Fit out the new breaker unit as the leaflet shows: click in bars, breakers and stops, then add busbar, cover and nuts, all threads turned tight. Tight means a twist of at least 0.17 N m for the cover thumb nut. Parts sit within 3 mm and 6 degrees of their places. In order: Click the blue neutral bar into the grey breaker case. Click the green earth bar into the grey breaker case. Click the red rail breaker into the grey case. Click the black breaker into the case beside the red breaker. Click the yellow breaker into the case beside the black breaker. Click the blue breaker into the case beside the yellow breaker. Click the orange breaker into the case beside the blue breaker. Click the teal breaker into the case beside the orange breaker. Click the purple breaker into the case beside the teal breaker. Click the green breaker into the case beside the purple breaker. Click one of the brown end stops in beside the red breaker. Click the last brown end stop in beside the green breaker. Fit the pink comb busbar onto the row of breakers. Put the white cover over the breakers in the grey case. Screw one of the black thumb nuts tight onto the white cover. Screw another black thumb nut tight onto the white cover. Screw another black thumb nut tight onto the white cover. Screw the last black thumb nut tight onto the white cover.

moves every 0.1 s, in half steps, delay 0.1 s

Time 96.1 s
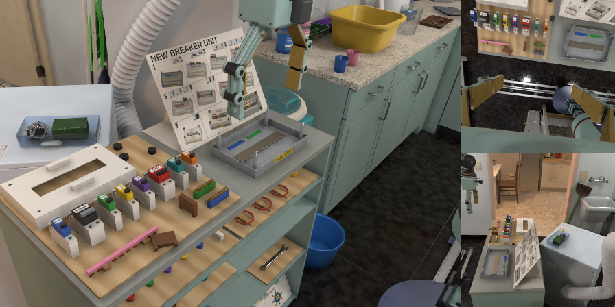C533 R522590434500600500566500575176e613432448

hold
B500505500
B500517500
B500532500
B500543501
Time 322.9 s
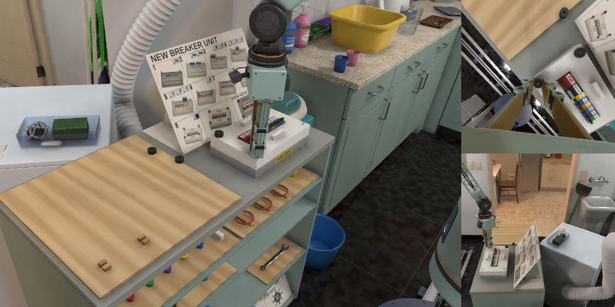C533 R525646482500600500509500600023e584461465

R500500500500578500500
R500500500500578500500
R500500500500578500500
R500500500500580500500
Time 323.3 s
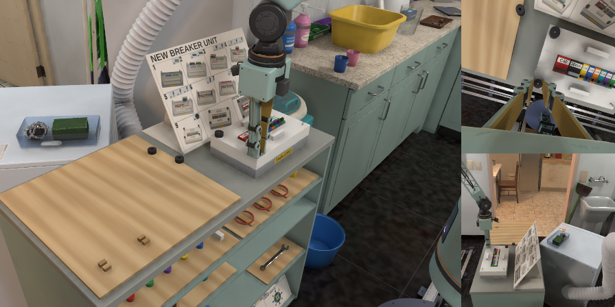C533 R525646482500600500565500576023e584461465

R500500500500580500500
R500500500500578500500
R500500500500578500500
R500500500500580500500
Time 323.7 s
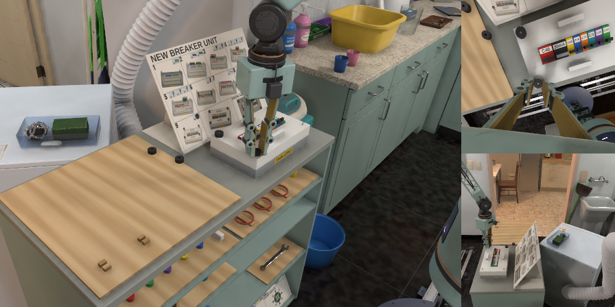C533 R525646482500600500597500525023e584461465

R500500500500578500500
R500500500500578500500
R500500500500580500500
R500500500500580500500
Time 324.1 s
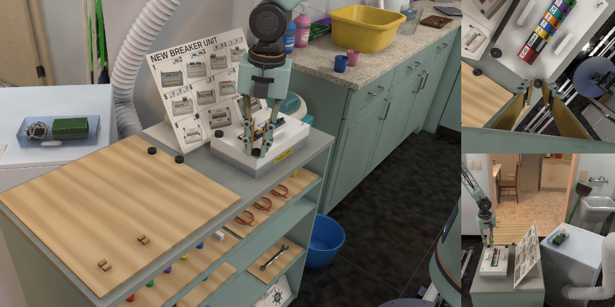C533 R525646482500600500594500465023e584461465

R500500500500578500500
R500500500500578500500
R500500500500580500500
R500500500500580500500
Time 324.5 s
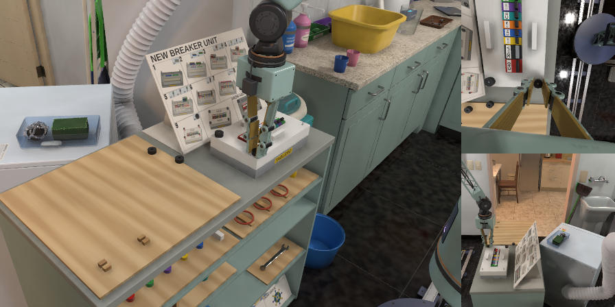C533 R525646482500600500556500417023e584461465

R500500500500576500500
R500500500500568500500
R500500500500556500500
R500500500500538500500
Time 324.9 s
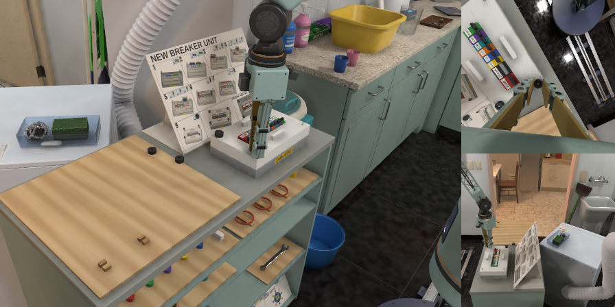C533 R525646482500600500507500400023e584461465

R500500500500522500510
R500500500500510500509
hold
hold
